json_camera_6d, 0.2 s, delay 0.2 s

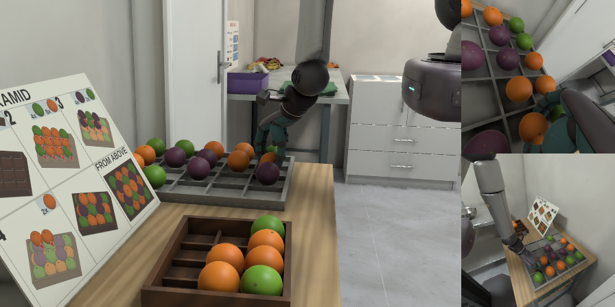R 97 15 1148, -1 96 27, -50 -23 84, 49, tips 15 16 124, 24 79 125, 6 79 125, -10 40 64, -21 39 58. Base. Camera 1205, 1 -96 -27
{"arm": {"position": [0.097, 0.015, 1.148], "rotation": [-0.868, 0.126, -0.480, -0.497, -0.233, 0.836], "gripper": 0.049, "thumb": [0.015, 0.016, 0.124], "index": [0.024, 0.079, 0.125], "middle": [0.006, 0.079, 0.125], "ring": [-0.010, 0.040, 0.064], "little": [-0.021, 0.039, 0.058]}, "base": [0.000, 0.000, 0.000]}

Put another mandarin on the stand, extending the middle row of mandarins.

{"arm": {"position": [0.098, -0.014, 1.140], "rotation": [-0.868, 0.126, -0.480, -0.496, -0.234, 0.836], "gripper": 0.033, "thumb": [0.015, 0.027, 0.123], "index": [0.023, 0.072, 0.124], "middle": [0.006, 0.072, 0.124], "ring": [-0.010, 0.040, 0.060], "little": [-0.020, 0.039, 0.055]}, "base": [0.000, 0.000, 0.000]}
